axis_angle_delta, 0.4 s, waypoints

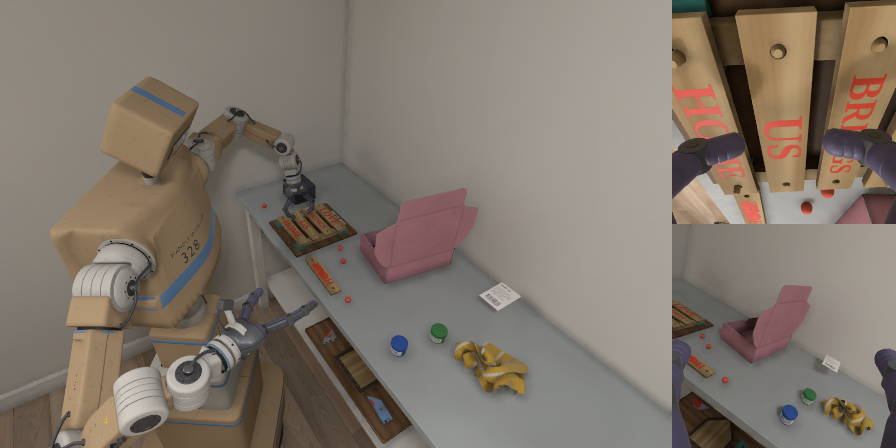R 371 -260 415, 51 86 -7, 83 -46 33, 126, tips 0 -74 146, 0 74 147. L 307 506 60, 21 -27 -94, 82 58 2, 49, tips 0 33 131, 0 -32 132. Base. Camera 489 -800 1030, -2 79 -61, 100 5 3

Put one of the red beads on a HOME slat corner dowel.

right position: 0.0 -0.1 0.0; rotation: 0.37 -0.93 0.00 0.1
left position: 2.5 -3.0 5.9; rotation: 0.72 -0.19 -0.67 22.8; gripper: 4.9; thumb: 0.0 0.0 0.0; index: 0.0 0.0 0.0
base: 0.0 0.0 0.0
